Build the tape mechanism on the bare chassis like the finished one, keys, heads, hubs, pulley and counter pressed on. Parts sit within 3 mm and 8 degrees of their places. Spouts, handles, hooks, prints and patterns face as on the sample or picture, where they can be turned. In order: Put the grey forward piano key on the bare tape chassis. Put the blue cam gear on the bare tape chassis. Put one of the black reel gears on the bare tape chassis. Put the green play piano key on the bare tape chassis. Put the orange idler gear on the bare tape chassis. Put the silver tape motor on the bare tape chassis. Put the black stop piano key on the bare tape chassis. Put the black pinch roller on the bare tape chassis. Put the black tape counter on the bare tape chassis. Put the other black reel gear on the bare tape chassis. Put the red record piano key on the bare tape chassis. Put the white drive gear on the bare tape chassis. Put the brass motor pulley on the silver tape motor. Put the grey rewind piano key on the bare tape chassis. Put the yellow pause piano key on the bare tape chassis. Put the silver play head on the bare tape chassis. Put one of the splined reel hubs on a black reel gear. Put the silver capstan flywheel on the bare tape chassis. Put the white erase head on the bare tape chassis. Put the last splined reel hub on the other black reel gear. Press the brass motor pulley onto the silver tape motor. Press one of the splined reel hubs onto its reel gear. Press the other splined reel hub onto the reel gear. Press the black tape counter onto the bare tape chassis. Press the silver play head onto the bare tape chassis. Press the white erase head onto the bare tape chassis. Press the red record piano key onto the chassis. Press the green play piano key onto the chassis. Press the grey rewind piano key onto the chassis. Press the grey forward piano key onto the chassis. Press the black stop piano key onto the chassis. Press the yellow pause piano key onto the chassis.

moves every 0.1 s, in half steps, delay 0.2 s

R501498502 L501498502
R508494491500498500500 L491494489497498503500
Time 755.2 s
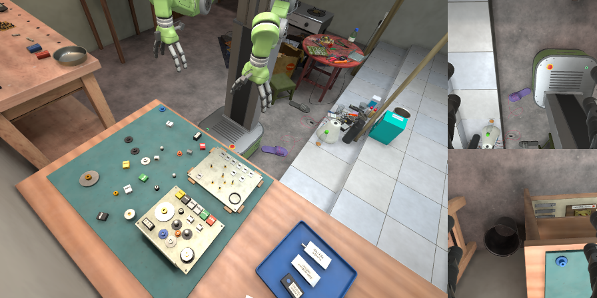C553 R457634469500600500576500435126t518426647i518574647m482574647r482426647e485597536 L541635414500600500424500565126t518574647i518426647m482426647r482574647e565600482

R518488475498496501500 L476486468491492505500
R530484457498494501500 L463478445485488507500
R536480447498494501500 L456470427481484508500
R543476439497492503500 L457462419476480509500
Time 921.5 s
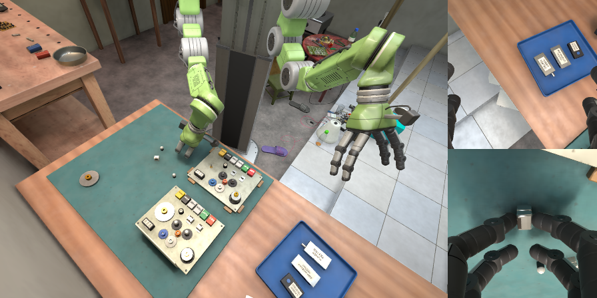C553 R482662371470594512464500407012t519489647i518517647m482513647r482489646e486606439 L596601316514577438403500477126t518574647i518426647m482426647r482574647e577605411

Rt500515493i500478490m500480490r500520490
Rt500524486i500465480m500470480r500531480
R501496502t500526484i500463478m500470479r500530479
R504482499t500526484m500470480
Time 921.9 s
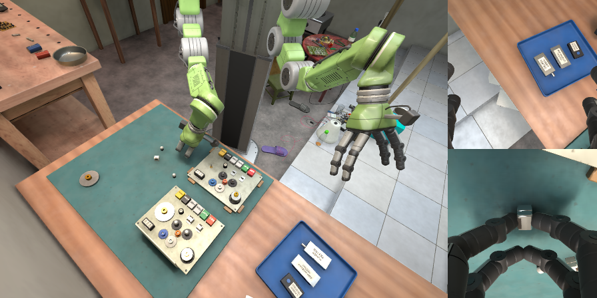C553 R482662371469594512464500407008t519491646i518515645m482506644r482496643e486606439 L596601316514577438403500477126t518574647i518426647m482426647r482574647e577605411

R514466493497504499500r500529480
R542460481497510499500t499525485
R569464469500516500500m500471481
R588470455500520500500
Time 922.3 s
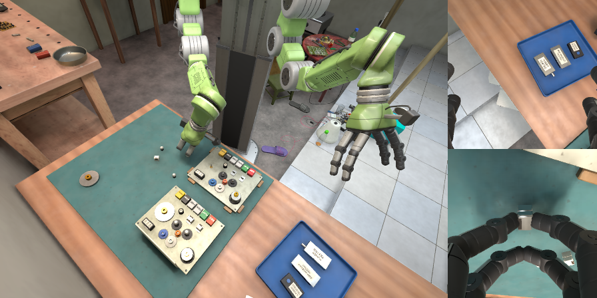C553 R486657369470595512461499408007t519491645i518515645m482506643r482496643e488602437 L596601316515577438403500477126t518574647i518426647m482426647r482574647e577605411

R595480451500520500500
R599486449499520498500
R598488452499520498500
R594492453499520498500
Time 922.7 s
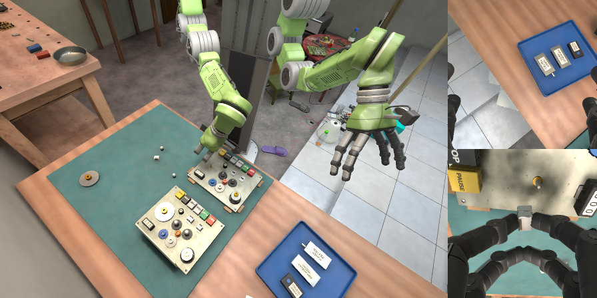C553 R505653359472594517449500414007t518491645i518515645m482506643r482496643e498590421 L596601316515577438403500477126t518574647i518426647m482426647r482574647e577605411

R583498459497518499500
R556508473497512499500
R529518487
R508516497497502497500
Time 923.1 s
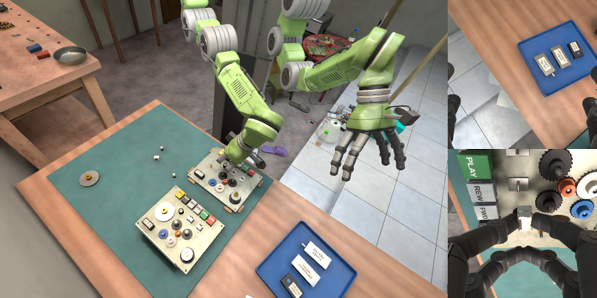C553 R522652350474594521438500421007t518491645i518515645m482506643r482496643e508580408 L596601316515577438403500477126t518574647i518426647m482426647r482574647e577605411

R500506500
hold
hold
R498504507500496500500t501527483i499460475m500468478r500532477
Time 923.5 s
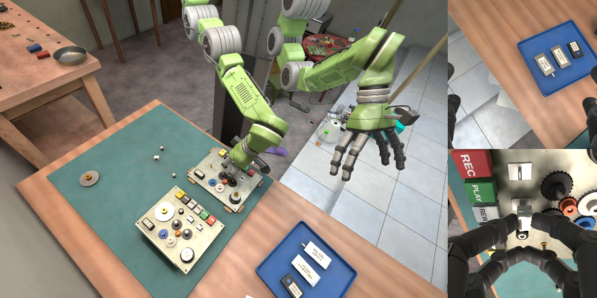C553 R523654349475595520438500422007t518491645i518515645m482506643r482496643e509581407 L596601316515577438403500477126t518574647i518426647m482426647r482574647e577605411

R499508509500494500500t501529481i499458472m500466475r500534474
R499508509i499458472m500465475r500535474
R499504504500498500500i499458472
R498506505
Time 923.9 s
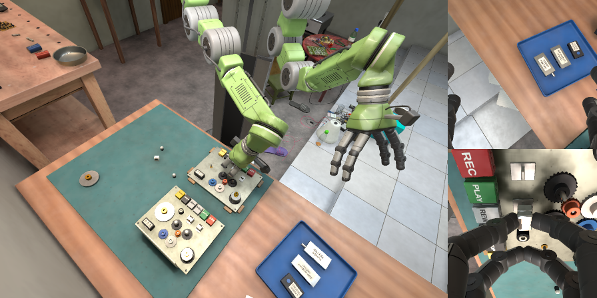C553 R523656350474595519440500420007t519491645i518514645m482506643r482496643e509582408 L596601316514577438403500477126t518574647i518426647m482426647r482574647e577605411

R499506503
R498508505
R498510505
R496514508t500529481i499457471m500465474
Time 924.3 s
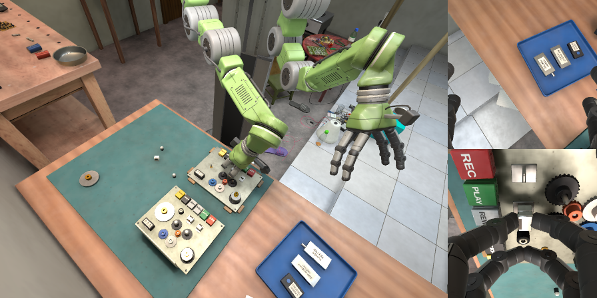C553 R523657350474595519440500420007t519492645i518515645m482506643r482497643e509583408 L596601316514577438403500477126t518574647i518426647m482426647r482574647e577605411

R496516508t500530481i499457470m500464473r500535473
R495518508i499456470
R494518506i499456470r500536472
hold
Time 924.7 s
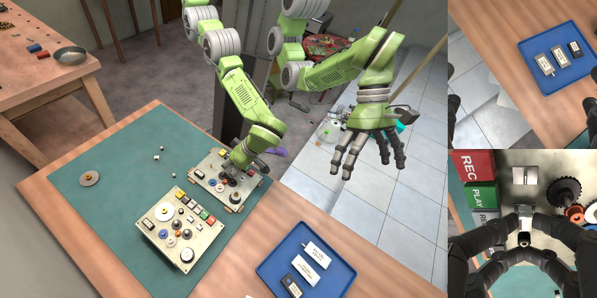C553 R523658350475595518440500420007t519492645i518515645m482506643r482497643e509583408 L596601317514577438403500477126t518574647i518426647m482426647r482574647e577605411

hold
R491518510
R489522510
R489524510t500531480m500463472
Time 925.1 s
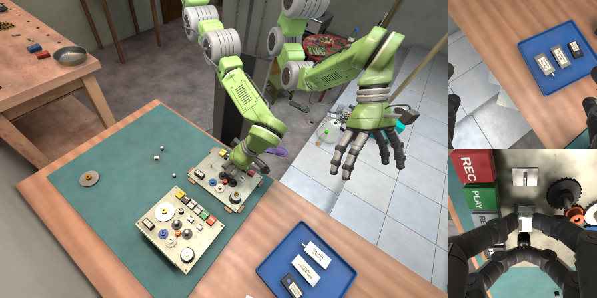C553 R523658350475595518440500420007t519492645i518515645m482506643r482497643e509584408 L596601317514577438403500477126t518574647i518426647m482426647r482574647e577605411

R491522510
R489522510
R489524510
hold
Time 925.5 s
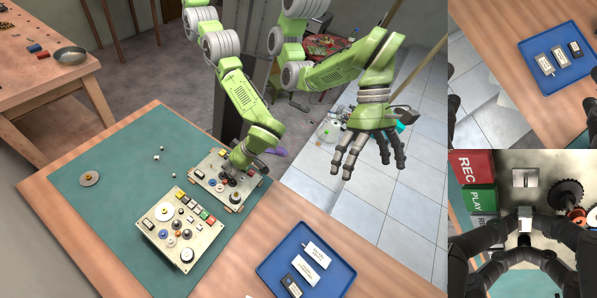C553 R523659350475595518440499420007t519492645i518515645m482506643r482497643e508585409 L596601317514577437403500477126t518574647i518426647m482426647r482574647e577605411

R489524510
Re500534500
Re500536500
hold
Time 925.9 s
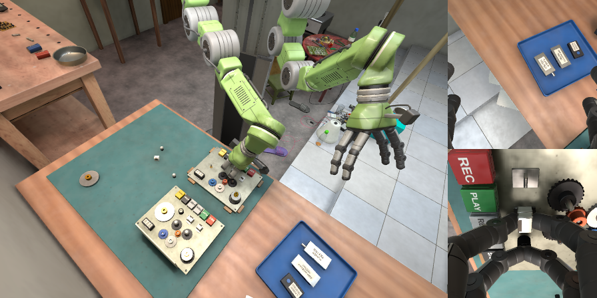C553 R523659350475595518440499420007t519492645i518514645m482506643r482497643e508585409 L596601317514577438403500477126t518574647i518426647m482426647r482574647e577605411

R491520510
R494510506
R499500503
R499498503
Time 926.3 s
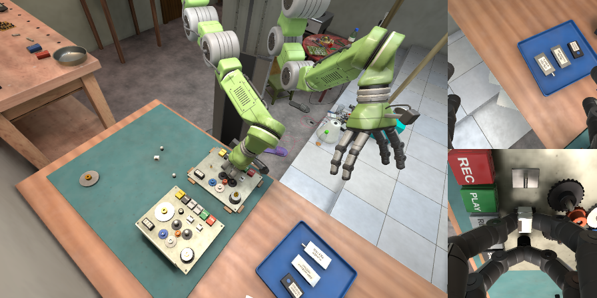C553 R523659350475595518440499420007t519492645i518514645m482506643r482497643e508585409 L596601317514577438403500477126t518574647i518426647m482426647r482574647e577605411

hold
hold
hold
Rt500517491i500475488m500479488r500520488
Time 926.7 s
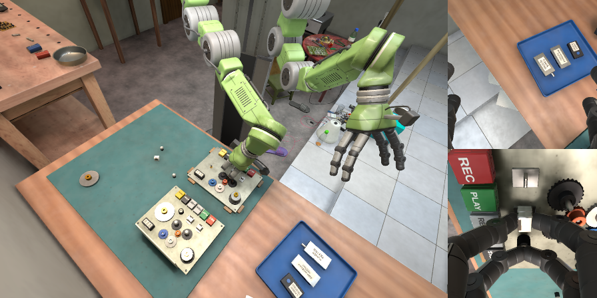C553 R523659350474595519440500420007t519492645i518514645m482506643r482497643e509584408 L596601316514577438403500477126t518574647i518426647m482426647r482574647e577605411

Rt500499500i500499500m500499500r500501500
Ri500501500m500501500r500499500
Rt500499500i500501500m500501500r500499500
Rt500499499i500501499m500501499r500499499
Rt500497500i500501500m500502500r500498500
Rt500496500i500502500
Rt500496501
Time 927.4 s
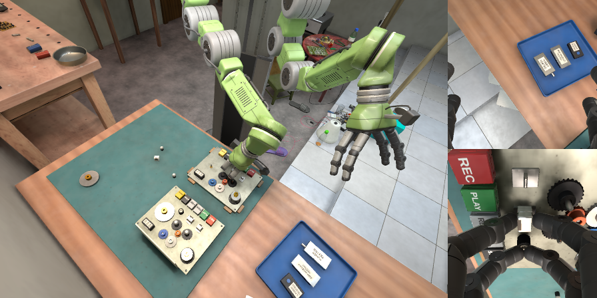C553 R523659350474595519440500420012t519489645i518517645m482509644r482493644e509584408 L596601316514577438403500477126t518574647i518426647m482426647r482574647e577605411

Rt500496501i500501500m500501500r500499500
Rt500496501i500498500
R499492504i500496500
R498476505
R480466503501498502500
R446468498501496504500t500500501
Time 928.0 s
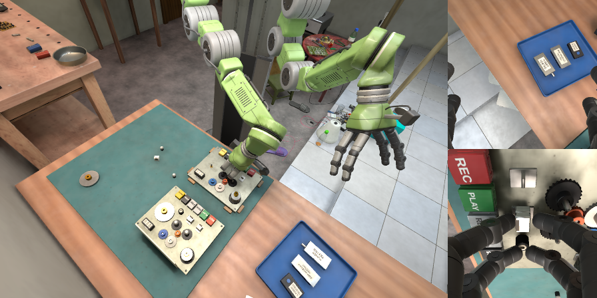C553 R523658350474595520440500420014t519486645i518516645m482510644r482492644e509583408 L596601316514577438403500477126t518574647i518426647m482426647r482574647e577605411

R415480494504492505500t500499500i500501500m500503501r500495501
R399490492504492505500t500499501i500502501m500505502r500493502
R395496491504492505500m500506502r500493502
R393498492502492506500r500495502
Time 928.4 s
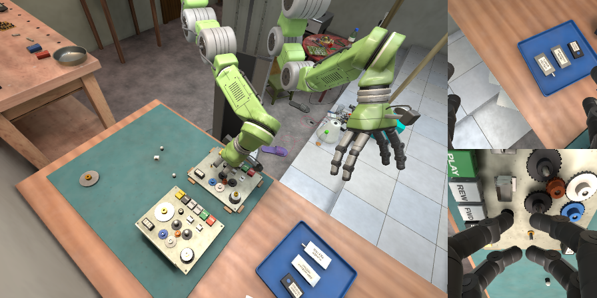C553 R511653349471594520443500418015t519484646i518515645m482512644r482490644e502583409 L596601316514577438403500477126t518574647i518426647m482426647r482574647e577605411

R395498493502492506500t499499500r500497501
R395498493502492506500i500501500r500498501
R399500492502492506500m500501501
R404504494502492506500
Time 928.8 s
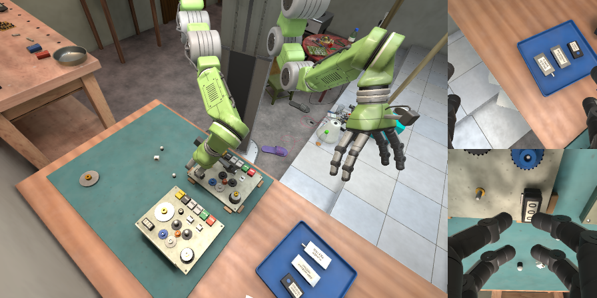C553 R490653347467592520448500415018t519483647i518517646m482516646r482484646e493586409 L596601316514577438403500477126t518574647i518426647m482426647r482574647e577605411

R424512496502492506500r500499500
R455524499
R481522500501498502500
R494512502
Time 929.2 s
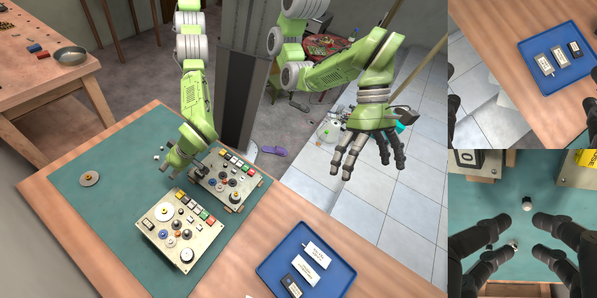C553 R472655345463591520452500412019t518482647i518517646m482517647r482483647e486590409 L596601316514577438403500477126t518574647i518426647m482426647r482574647e577605411

hold
hold
hold
R499506504
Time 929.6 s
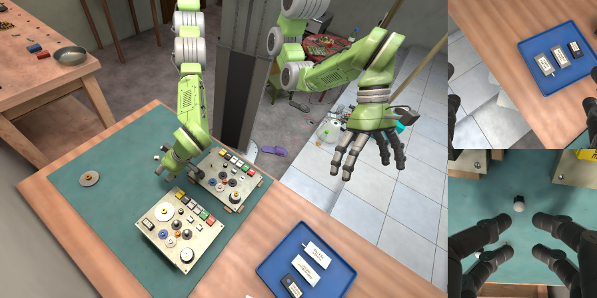C553 R471657345463591520453500412019t518482647i518517646m482517647r482483647e486591409 L596601316514577438403500477126t518574647i518426647m482426647r482574647e577605411

R500514506
R500520506
R502520506
R500518506
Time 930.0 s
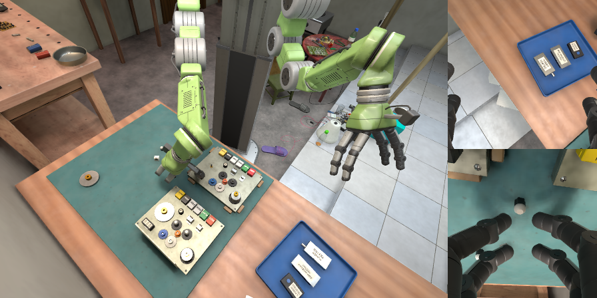C553 R471659345463591520453500412019t518482647i518517646m482517647r482483647e486592409 L596601316515577438403500477126t518574647i518426647m482426647r482574647e577605411

R499514504
hold
hold
hold
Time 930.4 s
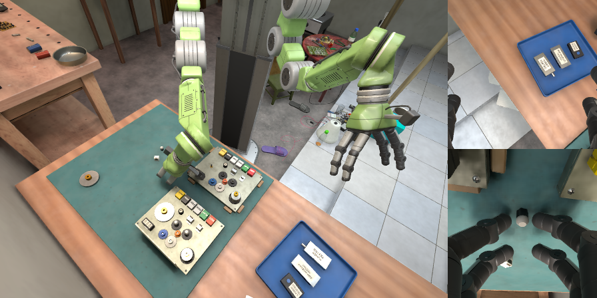C553 R471663345463591520453500412019t518482647i518517646m482517647r482483647e486593409 L596601316514577438403500477126t518574647i518426647m482426647r482574647e577605411

Rt500505500i500496500m500494500r500505500
hold
Rt500505500i500496500m500494500r500505500
Rt500505500i500496500m500496499r500505500
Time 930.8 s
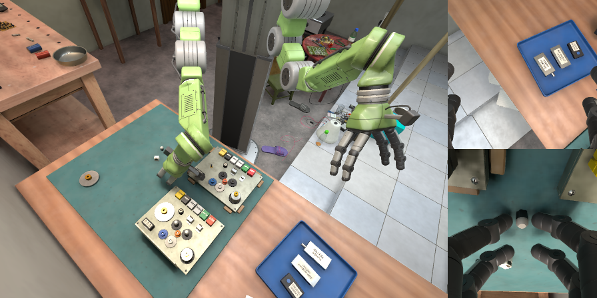C553 R471663345463591520453500412013t518486647i518515646m482514647r482486647e486593409 L596601316514577438403500477126t518574647i518426647m482426647r482574647e577605411

Ri500495500
Rt500502499i500496498m500495498r500504498
Rt500505497i500490496m500491496r500507496
Rt500507496i500488494m500489495r500509495
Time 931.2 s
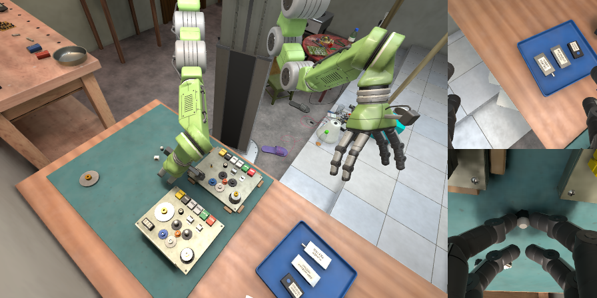C553 R471663345463591520453500412009t518488647i518514647m482509646r482490646e486593409 L596601316514577438403500477126t518574647i518426647m482426647r482574647e577605411

R501490504i500490496m500492497r500507497
R503474503500498500500t500508497i500489496r500507498
R520460503500494500500t500507497i500491497m500495498r500505498
R550452503500492500500t500504499i500495499m500498500r500502500
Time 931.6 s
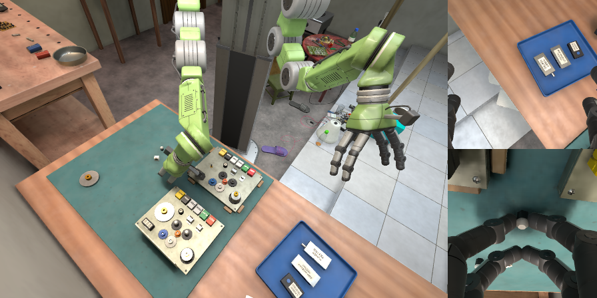C553 R471661345463591520453500412007t518489646i518512646m482505644r482493645e487592409 L596601316514577438403500477126t518574647i518426647m482426647r482574647e577605411

R577454502500490500500t500503499i500496499m500499500r500501500
R594464502500490500500i500495498
R603478501500490500500
R605488502500488500500
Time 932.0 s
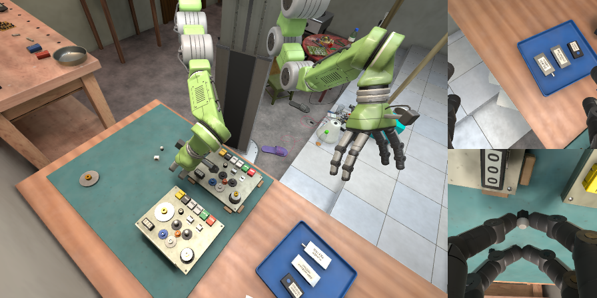C553 R485652345461591517459500409008t518489646i518513647m482506645r482492645e494587410 L596601316515577438403500477126t518574647i518426647m482426647r482574647e577605411

R603492501499488498500
R594494502499490498500
R575500503499492498500i500494498m500498499
R546508503
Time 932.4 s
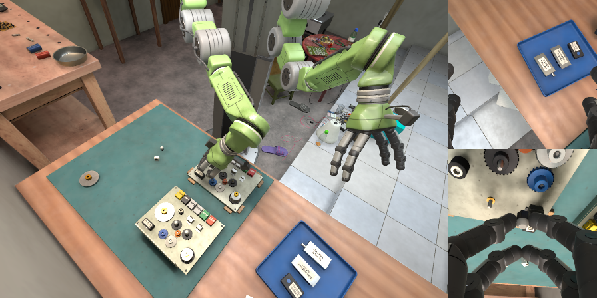C553 R507650345460591514467500406008t518489646i518513646m482506645r482492645e505582408 L596601316515577438403500477126t518574647i518426647m482426647r482574647e577605411

R518510504500498500500t500504499m500497499r500503499
R503506503
hold
R499498503
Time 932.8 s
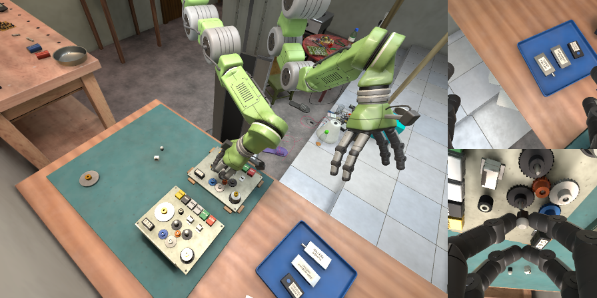C553 R513652345459590513469500405008t518488647i518513646m482506645r482492645e509581407 L596601316515577438403500477126t518574647i518426647m482426647r482574647e577605411

Re496536506
Re496536506
hold
hold
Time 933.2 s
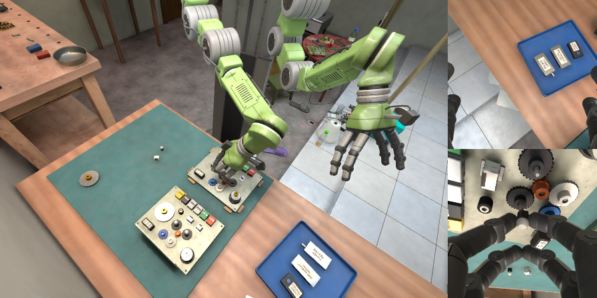C553 R513652345460591513469500405008t518489647i518513646m482506645r482492645e509584407 L596601316514577438403500477126t518574647i518426647m482426647r482574647e577605411

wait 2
R498498505
R498498507
R500502506
R501504504
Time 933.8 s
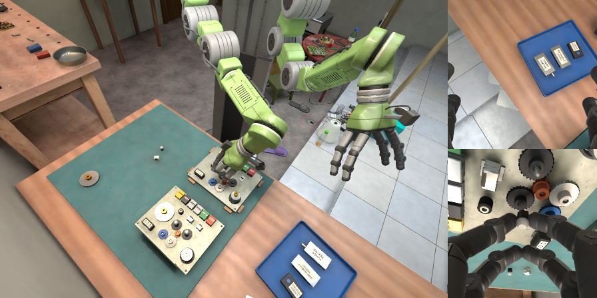C553 R513652345460591513469500405008t518489647i518513646m482506645r482492645e508585408 L596601316514577438403500477126t518574647i518426647m482426647r482574647e577605411

R499506504
R497504503
R497506503
R497508503
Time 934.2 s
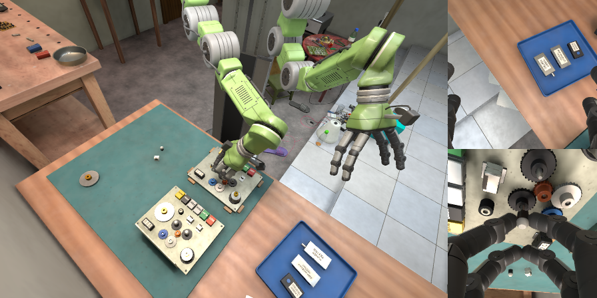C553 R513653345460591513469500405008t518489647i518513646m482506645r482492645e509585408 L596601316514577438403500477126t518574647i518426647m482426647r482574647e577605411

R498514505
R498516505
hold
Rt500505498i500494498
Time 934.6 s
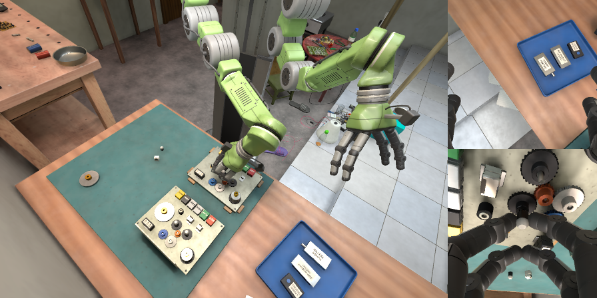C553 R513656345460591513469500405008t518489647i518513646m482506645r482492645e509587408 L596601316514577438403500477126t518574647i518426647m482426647r482574647e577605411

hold
Rm500496498r500504498
Rt500504498i500495498m500497498r500503498
Rt500501500i500498500m500499500r500501500
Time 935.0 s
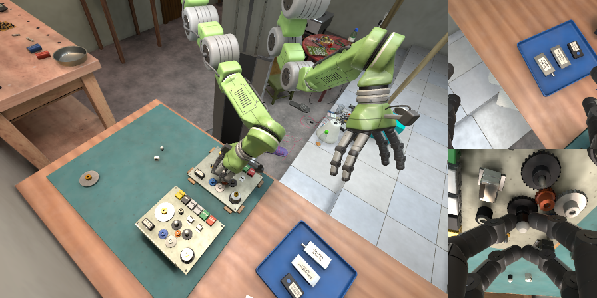C553 R513657345460591513469500405008t518489647i518513646m482506645r482492645e508587408 L596601316514577438403500477126t518574647i518426647m482426647r482574647e577605411

Rt500499500i500501500m500501500r500499500
Rt500498500i500501500m500502500r500498500
Rt500498500i500502500m500502500r500498500
Rt500497500i500502500m500503500r500497500
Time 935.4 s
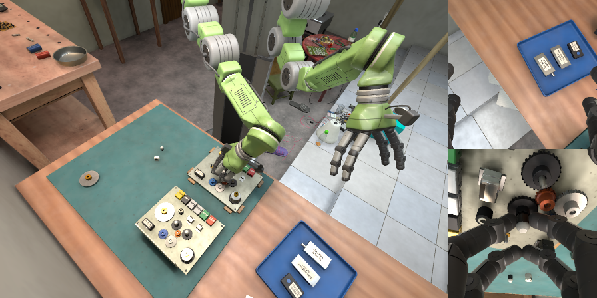C553 R513657345460591513469500405010t518488647i518514647m482507645r482491645e508587408 L596601316514577438403500477126t518574647i518426647m482426647r482574647e577605411

Rt500495500i500506500m500508501r500493501
Rt500493500i500506500m500511501r500491501
Ri500504500m500510501r500492501
hold
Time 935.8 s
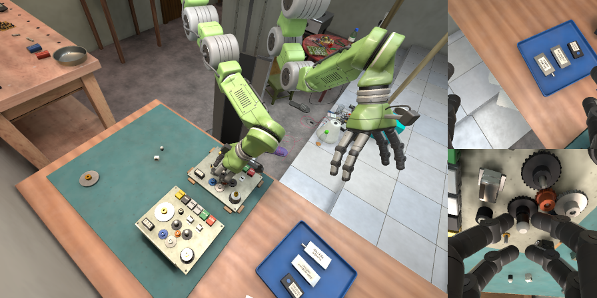C553 R513657345460591513469500405020t518482647i518519647m482514646r482485646e508587408 L596601316514577438403500477126t518574647i518426647m482426647r482574647e577605411

R499496503
R499482503e498504501
R492468503r500499500e495502504
R461472503499498498500e477510508
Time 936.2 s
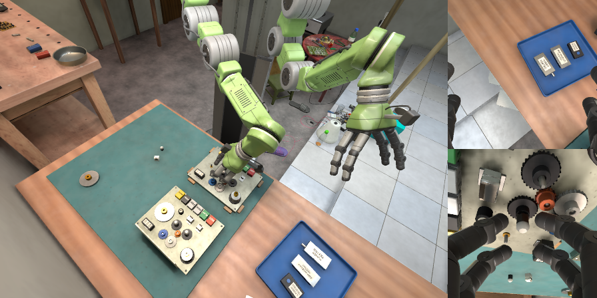C553 R513656345460591513469500405025t518479647i518520647m482520646r482481646e508587408 L596601316514577438403500477126t518574647i518426647m482426647r482574647e577605411

R426486501500496500500
R401500502500496500500
R391500499500496500500
R389498498500496500500
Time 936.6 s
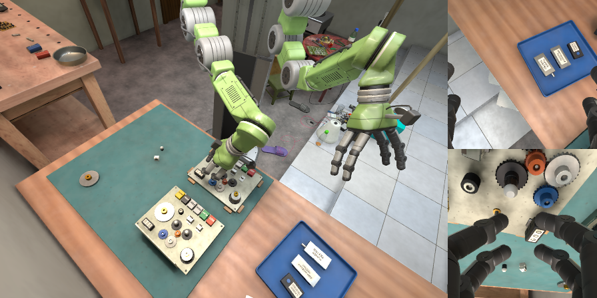C553 R501652345460591512471500404025t518479647i518520647m482520646r482480646e501591411 L596601316514577438403500477126t518574647i518426647m482426647r482574647e577605412

R390500497501496502500
R391500499501496502500
R391498499500496500500
R391498499500494500500e451526505
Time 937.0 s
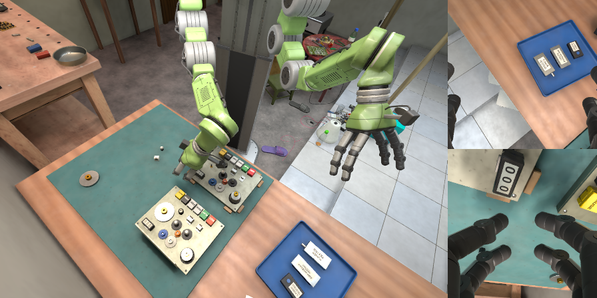C553 R478653344460591511474500404025t518479647i518520647m482520646r482480646e490597413 L596601316514577438403500477126t518574647i518426647m482426647r482574647e577605412

R389500498
R390500497499496503500
R390498497498496501500
R391500499500494500500
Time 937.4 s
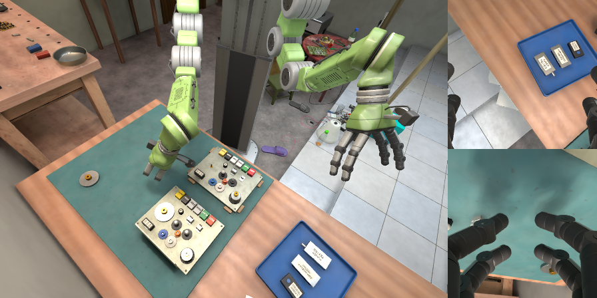C553 R455652342459591510477500403025t518479647i518520647m482520646r482480646e480601414 L596601316514577438403500477126t518574647i518426647m482426647r482574647e577605411

R391498499
R393498498499494503500
R391500499
R390500497498494501500
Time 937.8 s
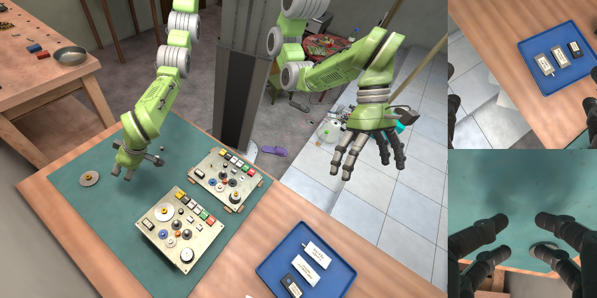C553 R433653342459591509480501402025t518479647i518520647m482520646r482480646e470601413 L596601316514577438403500477126t518574647i518426647m482426647r482574647e577605411

R392500496
R397500499498496501500
R406498498498496501500
R434506500
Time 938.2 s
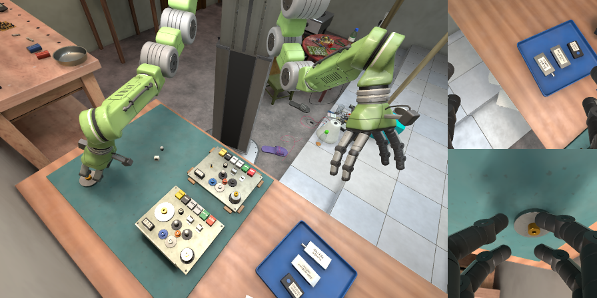C553 R411653341459591507483500402025t518479647i518520647m482520646r482480646e459597410 L596601316514577438403500477126t518574647i518426647m482426647r482574647e577605411

R464512500
R488510502501498502500
hold
hold
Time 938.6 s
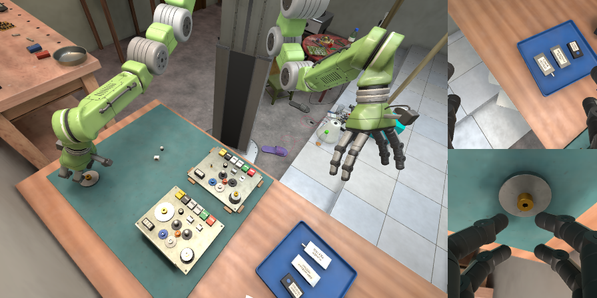C553 R401655340459591507484500401025t518479647i518520647m482520646r482480646e454594408 L596601316515577438403500477126t518574647i518426647m482426647r482574647e577605411

R501500504
hold
R501508502
R502514499498500501500
